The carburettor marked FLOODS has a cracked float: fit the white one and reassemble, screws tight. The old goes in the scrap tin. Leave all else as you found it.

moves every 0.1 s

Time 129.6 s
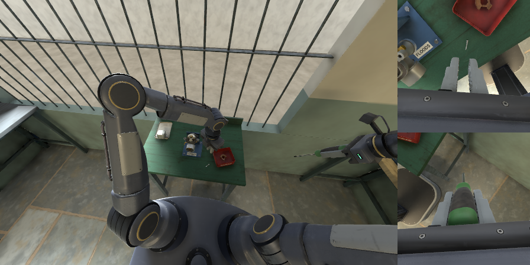C552 R623614315478591536585500552029e582535242 L516654339499600500563501423014e454550316 E509552

L507552493500507500500
L502554497
L499555499
L498551499
L498533499
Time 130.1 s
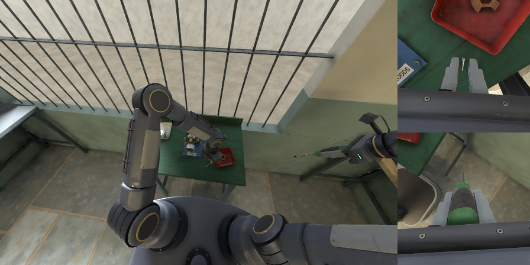C552 R622614315478591536585500552029e582535241 L518682338499600500560500420014e467563327 E509552

L499511499
hold
hold
L499506499
L499514498500501499500
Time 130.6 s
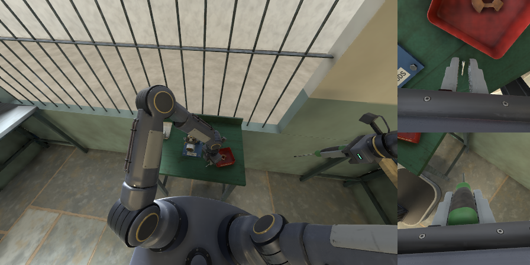C552 R622614315478591536585500552029e582535242 L518685338500600500560500420014e469564328 E509552

L499516498
L498511499
L499506500
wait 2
L499499499500500500486
hold
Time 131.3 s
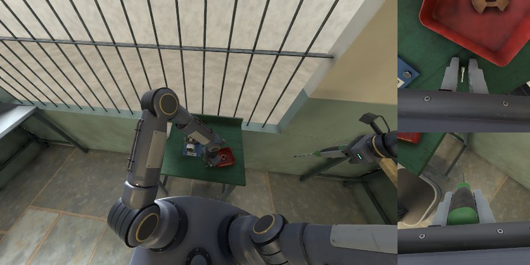C552 R622614315478591536585500552029e582535242 L517689337500600500560500420014e471567330 E509552

hold
hold
hold
hold
hold
hold
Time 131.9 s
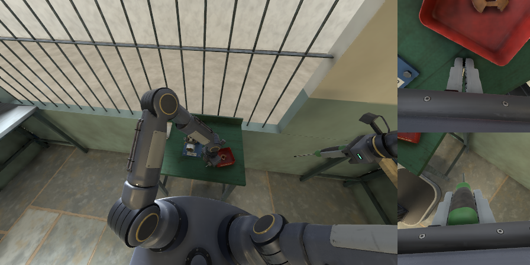C552 R622614315478591536585500552029e582535242 L517689337500600500559500420004e471567330 E509552

L499482500502503500500e492490495
L499465500504506501500e486479488
L499454501507511501500
L499454501508515502500
L499452502510517503500
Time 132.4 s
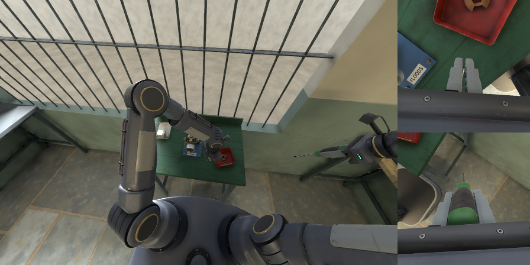C552 R622614315477591536585500552029e582535242 L517671338499599510545509411004e465557323 E509552

L498453502510517504500
L498453503510517504500
L496455504510517505500
L492461507510517505500
L487469510510517505500
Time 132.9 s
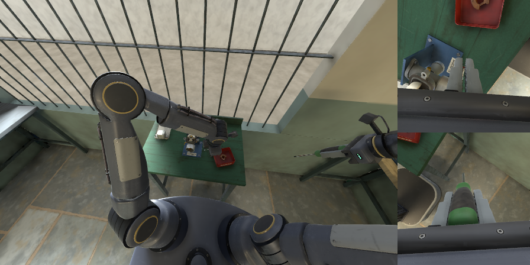C552 R622614315477591536585500552029e582535242 L515648341497596528515529405004e458545310 E509552

L479481516510517504500
L472493522509517504500
L469505524508514504500
L472512523507511503500
L482515517504506501500
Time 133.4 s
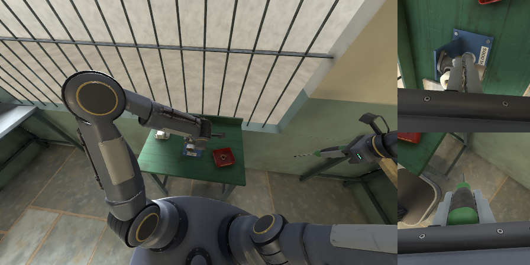C552 R623614315478591536585500552029e582535242 L502649352500591542489542410004e449542305 E509552

L491515511
L497510505
L499503501
hold
hold
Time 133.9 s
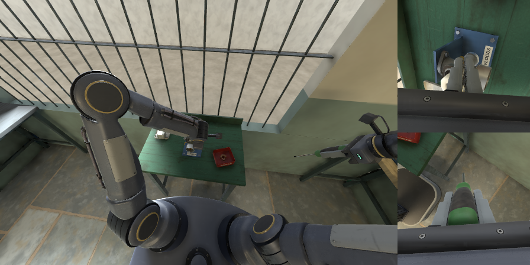C552 R623614315478591536585500552029e582535242 L501652354500591542488542410004e449544308 E509552

L498500499
hold
L496500499
L495499500
L495499500
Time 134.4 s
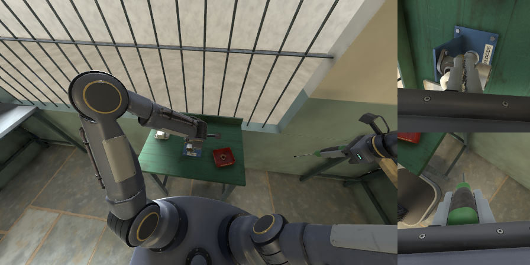C552 R623614315478591536585500552029e582535242 L500652354500591542488542410004e449544308 E509552

L495499500
L494500500
L493500500
L492499500
L491499500
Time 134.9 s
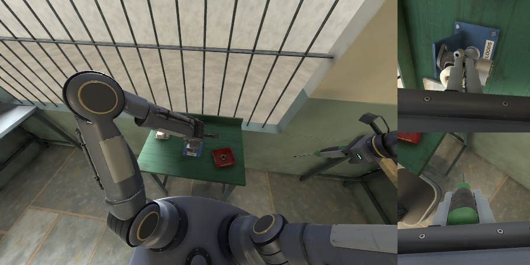C552 R623614315478591536585500552029e582535242 L497652355500591542489542410004e447543307 E509552

L491499500
L492500500
L494500500
hold
L498499499500499500500
hold
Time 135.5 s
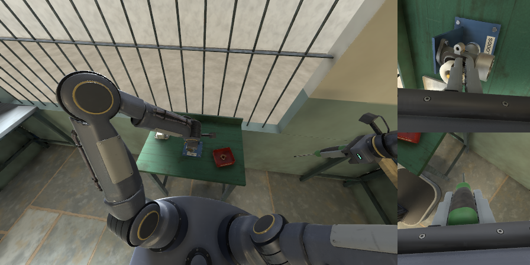C552 R623614315478591536585500552029e582535242 L495652355500591542489542410004e445543306 E509552

hold
hold
L498499499501500500510
L498499499501500500506
hold
hold
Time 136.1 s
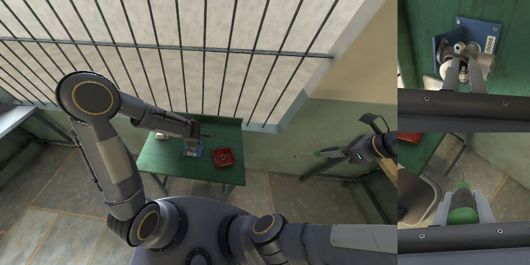C552 R623614315478591536585500552029e582535242 L494652355500590543489543410010e445543305 E509552

L499499498
L500495496
L500488494
L499476492
L497468494499498499540
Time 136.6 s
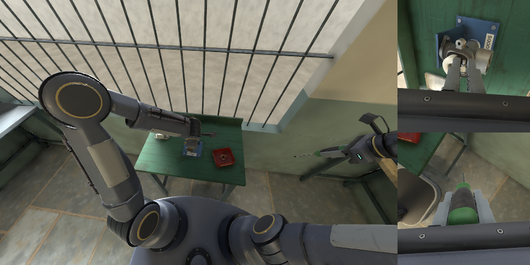C552 R623614315477591536585500552029e582535242 L494645352500590543489543410009e443541302 E509552

L486468502499490495540
L472476512498480491540
L459488522497471488540
L452498529496465485540
L448503533496462484539
